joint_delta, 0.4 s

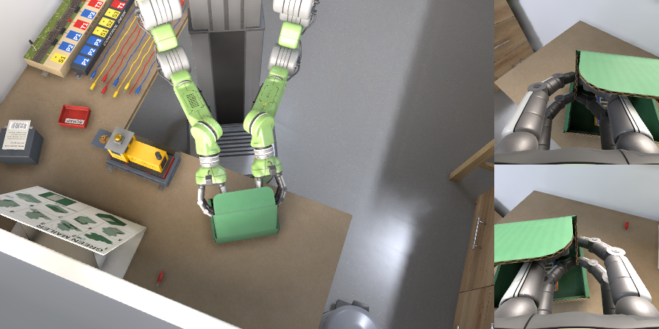R joints -19 -37 76 66 -1 -63 131, 603 -83 968, 81 2 -58, 0 -100 -3, 0, tips 18 -6 146, 18 7 146, -18 7 146, -18 -6 145. L joints -23 -32 65 77 -7 -75 146, 586 101 967, 80 12 -59, 17 -98 3, 0, tips 18 5 146, 18 -8 146, -18 -8 146, -18 5 145. Torso joints 723. Base. Camera 991 -36 2281, -38 5 -92, 8 100 2

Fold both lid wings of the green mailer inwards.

R522490356543360834429500t500516491i500477486m500475486r500522488 L449494350536176698685500t500482490i500525486m500524487r500479488 B500500500
